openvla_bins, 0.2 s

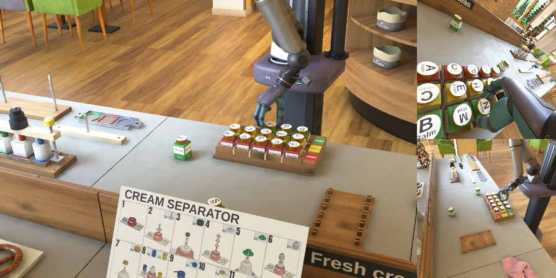R 212 -54 1728, 5 89 46, -92 22 -31, 47, tips 15 14 125, 24 76 126, 6 76 126, -10 42 57, -22 41 52. Base. Camera 881, -5 -88 -48

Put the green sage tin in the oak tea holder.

125 118 117 128 126 127 156 128 129 128 128 129 128 128 129 128 128 128 129 128 128 130 128 128 128
